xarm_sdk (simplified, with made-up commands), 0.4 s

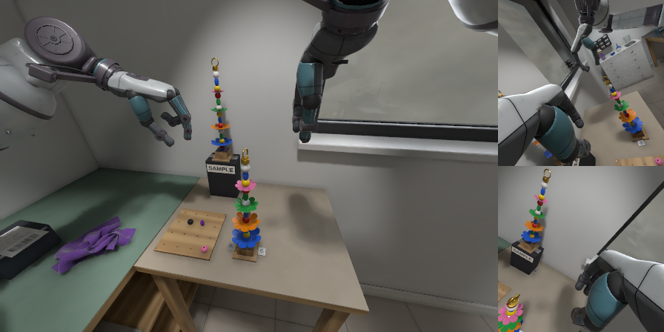R 608 -40 1169, 0 0 -100, 100 -4 0, 34, tips 21 31 153, 33 85 155, 9 86 154. L 635 267 1123, 11 -27 -96, -33 90 -29, 13, tips 21 -34 153, 23 -82 155, 8 -54 93. Base. Head 10 30. Camera 263 14 1269, 85 15 -50, 17 -99 0
right.set_servo_cartesian([607.8, -39.6, 1168.5, 179.9, -0.3, 87.8])
right.set_gripper_position(244)
right.move_thumb(20.7, 31.0, 152.9)
right.move_index(33.3, 85.3, 154.6)
right.move_middle(9.0, 85.8, 154.2)
left.set_servo_cartesian([635.4, 266.5, 1122.7, -163.4, 0.4, -159.9])
left.set_gripper_position(96)
left.move_thumb(21.1, -34.0, 153.3)
left.move_index(23.3, -81.5, 154.8)
left.move_middle(8.3, -54.1, 92.8)
base.move(0.0, 0.0, 0.0)
head.move(9.8, 29.9)

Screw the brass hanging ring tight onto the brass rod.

right.set_servo_cartesian([608.8, -41.6, 1168.3, 179.8, -0.4, 88.4])
right.set_gripper_position(247)
right.move_thumb(20.9, 30.9, 152.8)
right.move_index(34.0, 85.7, 154.7)
right.move_middle(8.9, 86.7, 154.2)
left.set_servo_cartesian([635.6, 267.7, 1121.8, -163.4, 0.4, -159.9])
left.move_thumb(21.2, -33.5, 153.3)
left.move_index(23.2, -81.3, 154.8)
left.move_middle(8.3, -54.2, 93.0)
